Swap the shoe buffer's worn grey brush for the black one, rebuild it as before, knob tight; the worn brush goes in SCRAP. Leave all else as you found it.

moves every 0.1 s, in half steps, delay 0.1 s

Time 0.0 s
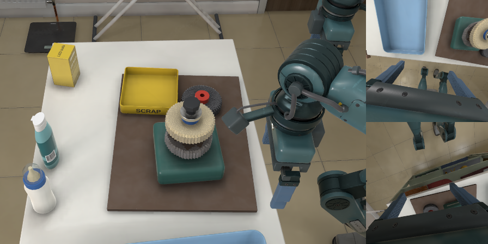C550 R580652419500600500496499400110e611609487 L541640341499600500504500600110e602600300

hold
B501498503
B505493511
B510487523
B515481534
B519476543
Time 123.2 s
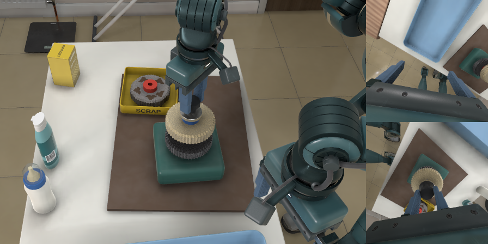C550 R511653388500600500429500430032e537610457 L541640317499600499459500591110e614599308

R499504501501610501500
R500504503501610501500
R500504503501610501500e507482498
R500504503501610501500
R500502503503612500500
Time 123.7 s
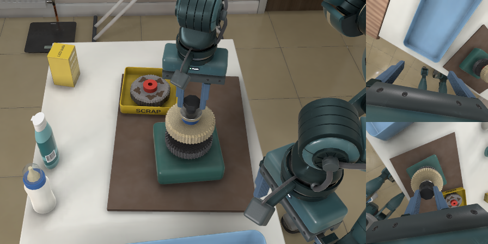C550 R511653388500600499402500522032e538607458 L540640317499600499459500591110e614600308

R500502503503612500500
R500502503501610501500
R501502501503610500500
R501502501503610500500e511480494
R501502501503610500500
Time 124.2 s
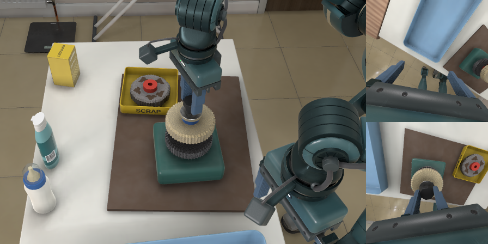C550 R511653388500600499466501594032e540604457 L540640317499600499459500591110e614600308

R501500501503610500500
R501498501503610500500
R501496501503606500500
R501494501503594500500
R500494500503576500500
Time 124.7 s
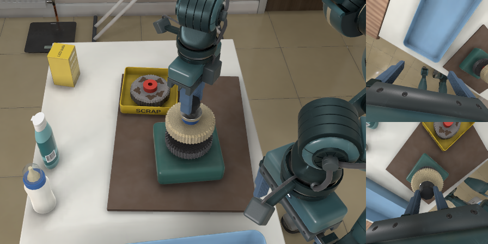C550 R511653388500600499561501579032e543600457 L540640317499600499459500591110e614600308

R500492500501544499500
hold
R500492500501502499500
hold
R500500500500500500500
hold
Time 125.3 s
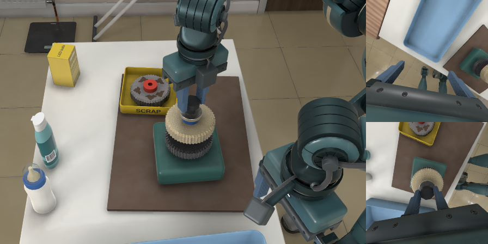C550 R511653388499600500585501553032e544598456 L540640317499600499459500591110e614600308

hold
hold
R500496500500498500510
R500494500501492499500
R500496500501468499500
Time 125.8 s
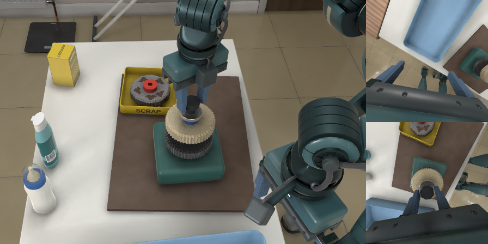C550 R511653388499600500584501554041e544598456 L540640317499600499459500591110e614600308

R500502500501440499500
R500502500500414500500
R500502500499396499500
R501502501500388500500
R500502500500388500500
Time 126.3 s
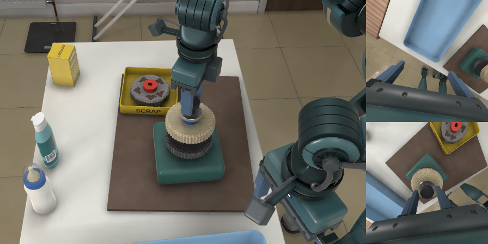C550 R511653388500600500530500595042e542601457 L540640317499600499459500591110e614600308

R500500500501388499500
R500500500501386499500
R500502500500386500500e496510501
R500502500499386499500
R500500500499388499500
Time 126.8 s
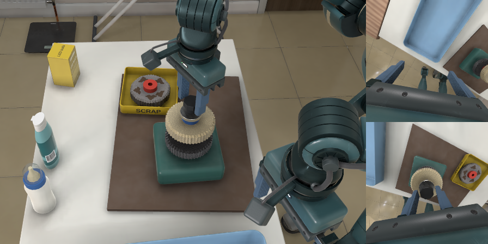C550 R511653388500600500433500574042e540605457 L540640317499600499459500591110e614600308

R500500500500388500500
R500502500500386500500
R500502500500386500500
R500500500500388500500
R500500500501386499500e497506497
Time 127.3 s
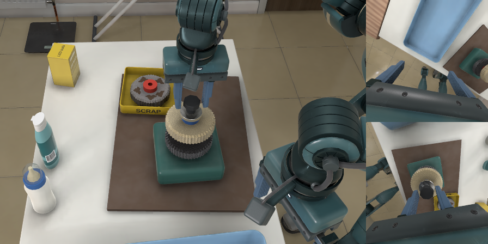C550 R511653388499600500402499480042e538610457 L540640317499600499459500591110e614600308

R500500500500386497500
R500502500499388499500
R500502500500388500500
R500500500500386500500
R500500500500386500500
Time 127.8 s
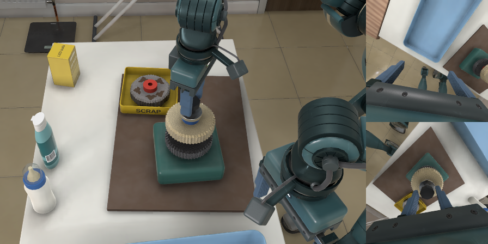C550 R511653388500600500467500406042e537612457 L540640317499600499459500591110e614600308

R500502500501390499500
R500502500501404499500
R500502500500422500487
R500500500500452500500
R500500500500486500500
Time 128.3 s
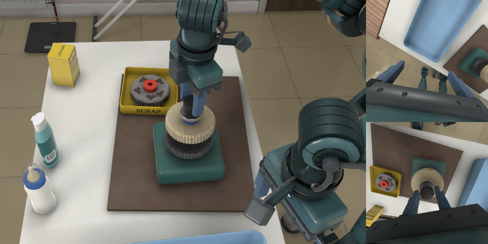C550 R511654388500600500550500413034e536615457 L540640317499600499459500591110e614600308

R500500500500526500500e503490500
R500500500500558500500
R500500500500584500500
R500500500500600500500
R500500500500606500500
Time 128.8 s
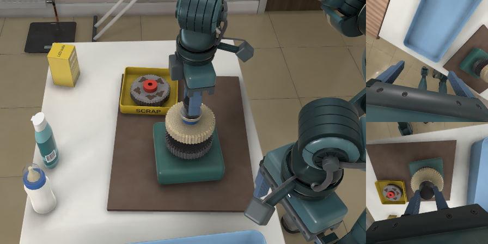C550 R511654388500600500509500400032e536614457 L540640317499600499459500591110e614600308

R499498501501608501500
R499498501501608501500
R499498501500608503500e506484503
R500498500501608501500
R499498501501608501500
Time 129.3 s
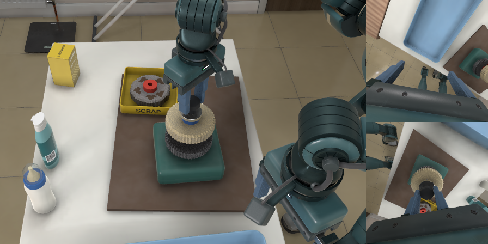C550 R511654388500600500422500438032e537612457 L541640317499600499459500591110e614600308

R499498501501608501500
R499498501501608501500
R499498501501608501500e507482498
R499498501501608501500
R499498501501608501500
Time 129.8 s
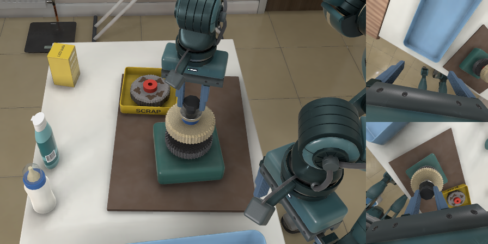C550 R511654388501600500405501531032e538609457 L540640317499600499459500591110e614600308

R499498501501608501500
R499498501503608503500
R499498501503608503500
R499498501503608503500e511478494
R499498501503608503500
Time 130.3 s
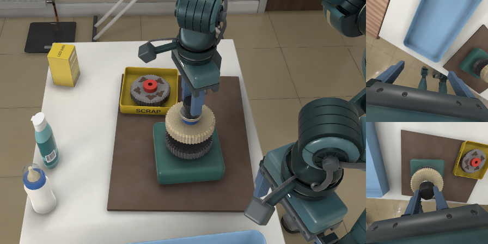C550 R511654388501600499474501596032e539606458 L540640317499600499459500591110e614600308

R499498501503610503500
R499498501503610500500
R499498501503608500500
R499498501503604500500
R499498501503592500500e513480490
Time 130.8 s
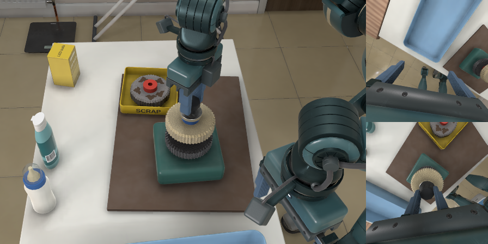C550 R511654388500600499566501575032e542601457 L541640317499600499459500591110e614600308

R499498501503574500500
R499498501503544500500
hold
hold
R499498501501500499500
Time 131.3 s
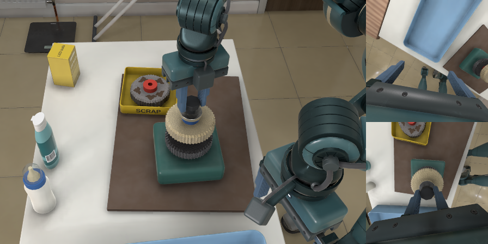C550 R511654388499600500592501539032e544598456 L540640317499600499459500591110e614600308

R499498501501500499510
R499498501501498499500
R499498501501492499500
R501500499501468499500
R501500499500440500500
R500500500500412500500
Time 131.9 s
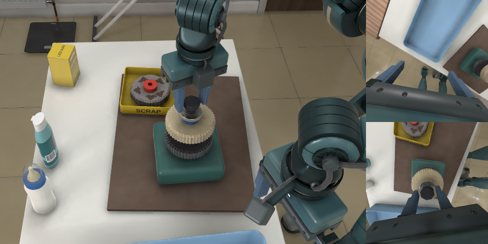C550 R511654388500600500588500547042e543598456 L540640317499600499459500591110e614600308

R500502500500396500500
R500502500501388499500
R500500500501386499500
R500500500499386499500
R500500500499388499500e494510503
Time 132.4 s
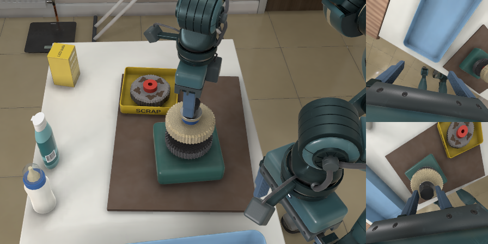C550 R511654388500600500515500599042e541603457 L540640317499600499459500591110e614600308

R500500500500388500500
R501500499500386500500
R500500500501386499500
R500500500501386499500
R500500500499388499500
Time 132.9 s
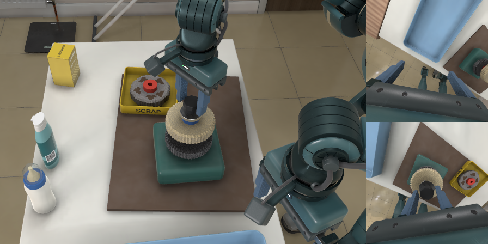C550 R511654388500600500423500563042e539607457 L540640317499600499459500591110e614600308

R501502501499388499500
R500500500500386500500
R500500500500386500500e497508500
R500500500500388500500
R500500500499388499500
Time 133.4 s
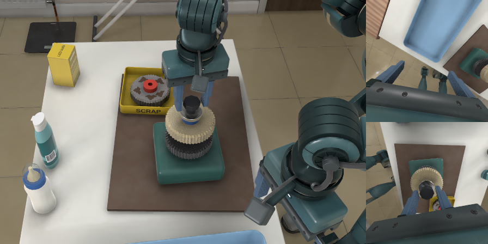C550 R511654388500600500406500466042e537611457 L540640317499600499459500591110e614600308

R500500500500386497500
R500500500501386499500
R500500500500386500500
R500502500500390500500
R500500500500404500500e499502499
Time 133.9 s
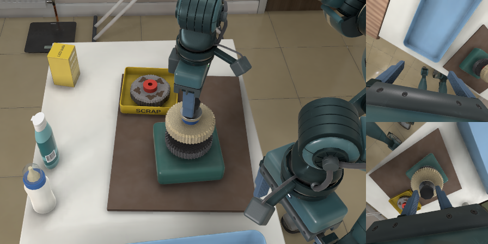C550 R511654388500600500482500402042e536614457 L541640317499600499459500591110e614600308

R500500500500422500487
R500500500500454500500
R500502500500486500500
R500500500500524500500
R500500500500554500500
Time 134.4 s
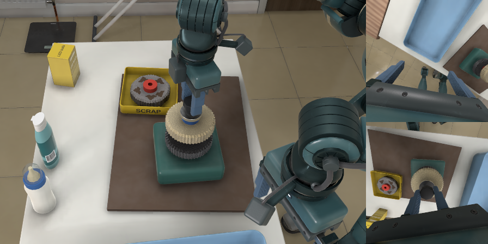C550 R511654388499600500538500407032e536615457 L541640317499600499459500591110e614600308

R500500500500580500497
R500500500500598500497
R500500500500604500500
R500500500500604500500e504486501
R500500500500604500500
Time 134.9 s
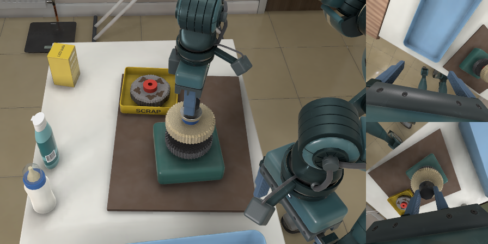C550 R511654388500600500466500406032e536614457 L540640317499600499459500591110e614600308

R500500500501604501500
R500500500501604501500
R500500500501604501500
R500500500501606501500
R500500500501606501500e507484501
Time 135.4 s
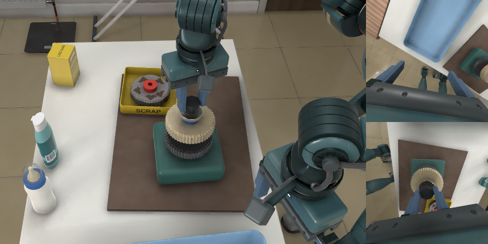C550 R511654388500600500404500473032e537611457 L540640317499600499459500591110e614600308

R500500500500604503500
R500500500500604503500
R499500501501604501500
R497500500501604501500
R497500500501606501500e510480496
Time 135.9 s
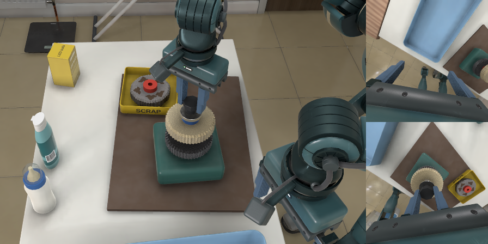C550 R511654388501600500423501563032e538608457 L540640317499600499459500591110e614599308

R497500500501606501500
R499500501503604503500
R499500501503604503500
R499500501501604501500
R499500501503604500500
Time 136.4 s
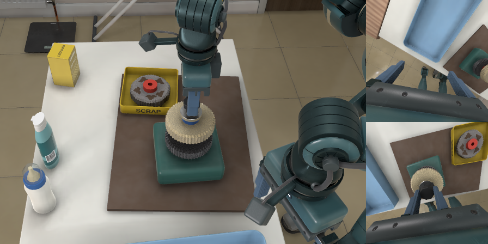C550 R511654388500600499507501600032e540603457 L541640317499600499459500591110e614600308

R497500500503604500500
R499500501503602500500
R499500501503590500500e513480490
R499500501503572500500
R499498501503542500500
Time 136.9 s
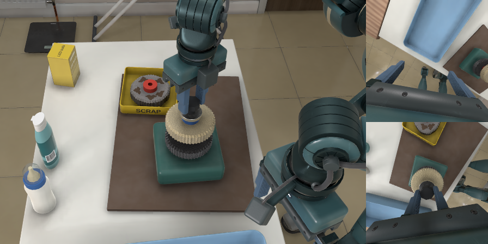C550 R511654388500600499583501555032e543599457 L541640317499600499459500591110e614600308

R499498501503516500500
hold
hold
R499498501501498499510
R499498501501492499500
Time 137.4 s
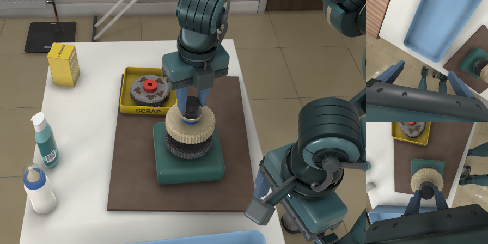C550 R511654388499600500592501538032e544598456 L541640317499600499459500591110e614600308

R500500500500470500500
R501502499500444500500
R500502500501418499500
R500500500501402499500
R500500500499396499500
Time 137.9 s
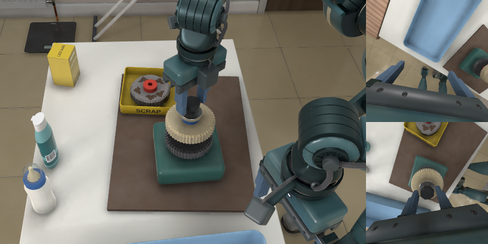C550 R511654388500600500572500570042e542600456 L540640317499600499460500591110e614600308

R500500500499396499500
R500502500500396500500
R500500500500394500500
R500500500500394500500
R500500500500396500500e496508501
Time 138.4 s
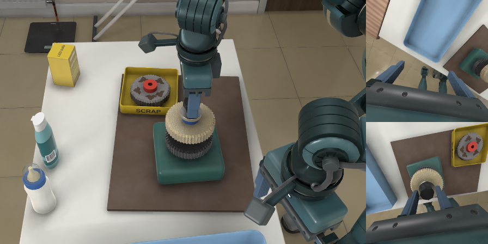C550 R511654388500600500484500599042e540605457 L540640317499600499459500591110e614600308

R500502500501396499500
R500500500501394499500
R500500500499394499500
R500500500499394499500
R500500500500394500500
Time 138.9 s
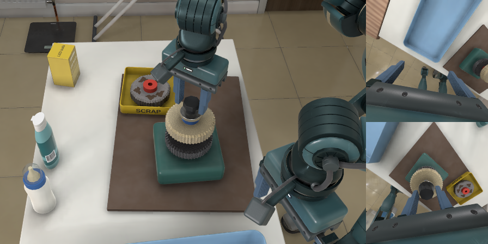C550 R511654388500600500410500543042e538608457 L540640317499600499459500591110e614600308

R500500500500396500500
R500500500500396500500
R500500500499394499500e497506500
R500500500501394499500
R500500500500396500500
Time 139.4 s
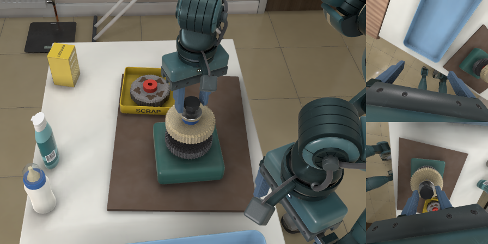C550 R511654388500600500413500450042e537611458 L540640317499600499459500591110e614600308

R501502499500396500500
R500500500501394499500
R500500500501394499500
R500500500499398499500
R500500500499410499500
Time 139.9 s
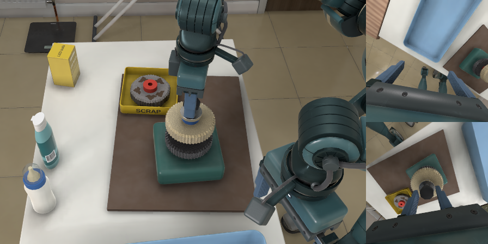C550 R511654388500600500491500400042e536614457 L540640317499600499459500591110e614600308

R500500500500428500487
R500500500500456500500
R500500500500486500500
R500500500500524500500e503490500
R500500500500556500500
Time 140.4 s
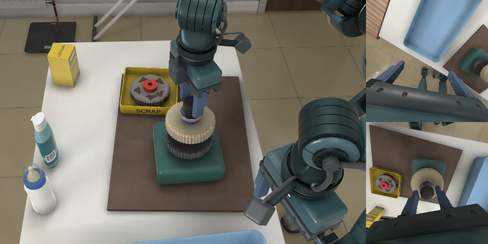C550 R511654388500600500543500410042e535616457 L540640317499600499459500591110e614600308

R500500500500582500500
R500500500500598500500
R500500500501604501500
R500500500501606501497
R500500500501606501500
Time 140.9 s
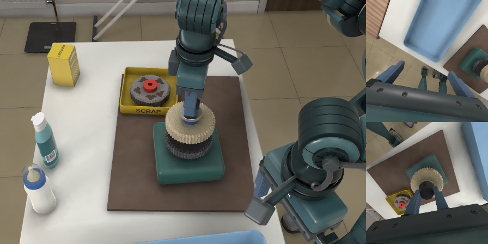C550 R511654388500600500471500404032e536614457 L540640317499600499459500591110e614600308

R500500500501606501500e506484500
R500500500501606501500
R500500500500606500500
R500500500500606500500
R500500500501606501497
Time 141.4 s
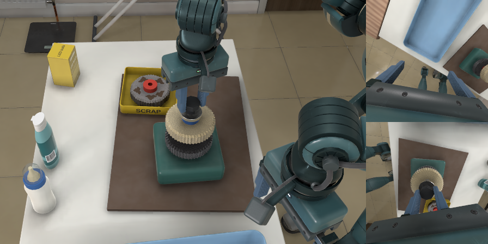C550 R511654388500600500405500470032e537611458 L540640317499600499459500591110e614599308

R500500500501606501497
R499498499500606500500e508482497
R499498499500604503500
R499498499500604503497
R497498500501606501500
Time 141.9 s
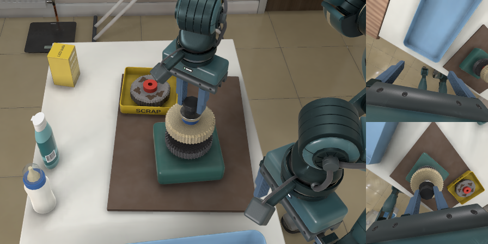C550 R511654388500600500421500561032e539607457 L541640317499600499459500591110e614600308

R497498500501606501500
R497498500501606501500
R497498500503606503500
R497498500503606503497e511478494
R497498500503606503500
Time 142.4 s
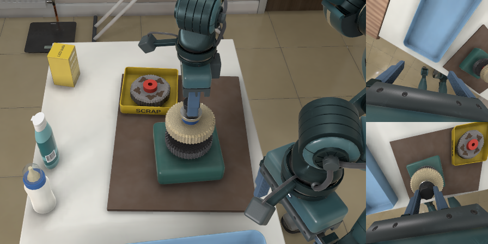C550 R511654388501600499506501600032e540604457 L541640317499600499459500591110e614600308

R499498501503606503500
R499498501501604501500
R499498501503590500500
R499498501503572500500
R499498501501542501500
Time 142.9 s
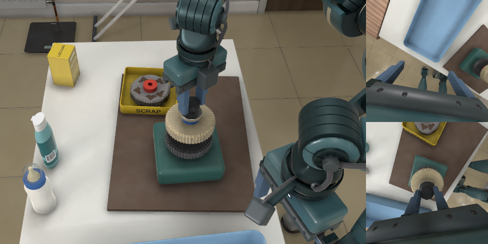C550 R511655388500600499579501561032e542600456 L541640317499600499459500591110e614600308

R499498501500516500500
hold
R499498501501500499497
hold
R499498501500500500497
R499498501500500500497
R499498501501498499500
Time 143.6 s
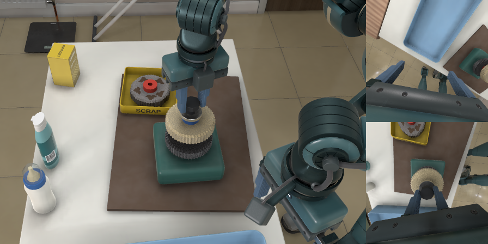C550 R511655388500600499592501538032e543599456 L541640317499600499459500591110e614600308

R499498501501498499497
R499498501501498499497
R499498501500500500510
R499498501501498499500
R500500500501492499500
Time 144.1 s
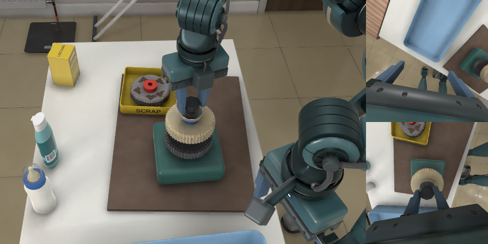C550 R511654388499600499592501538039e543599456 L540640317499600499459500591110e614600308

R501502499501470499500
R500500500500442500500
R501500501500418500500
R500500500500402500500
R500500500501396499500e494512500
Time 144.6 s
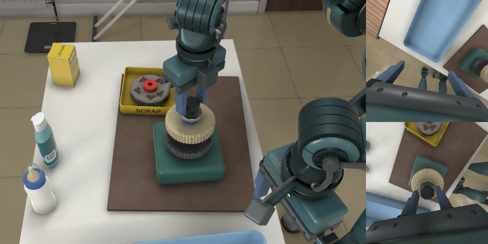C550 R511654388500600500571500570042e542601457 L540640317499600499459500591110e614600308

R500500500501394499500
R500500500500394500500
R500502500499394499500
R500502500499394499500
R500500500500394500500
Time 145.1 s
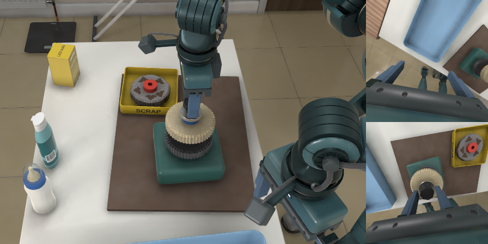C550 R511654388500600500483500599042e540605457 L541640317499600499459500591110e614600308

R500500500500394500500
R500500500500394500500e497508500
R500500500500394500500
R500498500500394500500
R500500500501394499500
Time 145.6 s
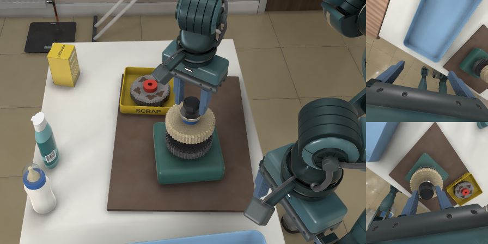C550 R511654388499600500409500541042e538608457 L540640317499600499459500591110e614600308

R500502500500394497500
R500502500499394499500
R500500500500394500500
R500500500500394500500e497506500
R500500500500394500500
